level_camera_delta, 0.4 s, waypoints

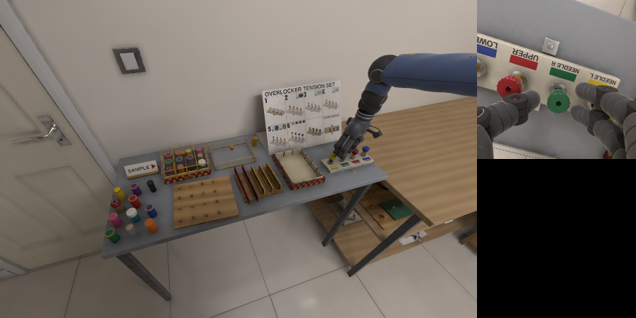R 476 583 657, -1 100 0, -86 -1 -52, 39, tips 0 -31 176, 15 32 177, -15 28 177. Base. Head 4 43. Camera 655, 0 69 73, 100 1 0

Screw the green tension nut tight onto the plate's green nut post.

R500495500500500500512t500493501i500501501m500510502 B500500500 E500500
